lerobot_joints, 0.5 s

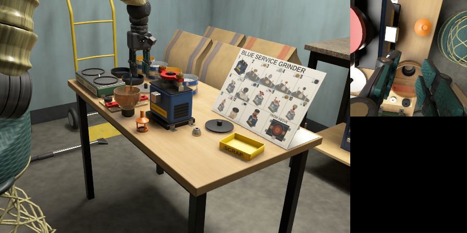R joints 158 -10 15 114 5 -42 119, 633 -35 221, -1 0 -100, -96 27 1, 36. Torso joints 556. Base. Camera -153 -1059 611, 63 66 -41, 73 -68 2
{"j1.pos": 157.7, "j2.pos": -10.0, "j3.pos": 14.9, "j4.pos": 113.8, "j5.pos": 5.1, "j6.pos": -42.5, "j7.pos": 119.2, "grip.pos": 32, "t1.pos": 556.4, "forward.pos": 0.0, "left.pos": 0.0, "turn_left.pos": 0.0}

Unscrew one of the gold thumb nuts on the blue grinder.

{"j1.pos": 154.2, "j2.pos": -12.7, "j3.pos": -1.3, "j4.pos": 104.0, "j5.pos": 14.9, "j6.pos": -51.2, "j7.pos": 141.3, "grip.pos": 32, "t1.pos": 556.2, "forward.pos": 0.0, "left.pos": 0.0, "turn_left.pos": 0.0}
